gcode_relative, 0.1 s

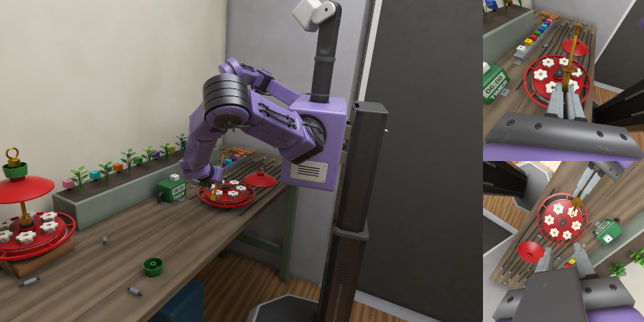R 365 -9 1099, 0 0 -100, 78 62 0, 40. L 359 104 945, -4 -85 -52, -100 4 0, 9. Base. Camera -5 1071 1381, 26 -91 -33, -95 -30 5

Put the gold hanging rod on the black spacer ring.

T1 G91 G1 X0.0 Y0.0 Z0.0 A0.1 B0.0 C11.1 S40.3
T2 G91 G1 X1.0 Y-15.3 Z3.6 A-3.7 B0.1 C0.8 S0.0
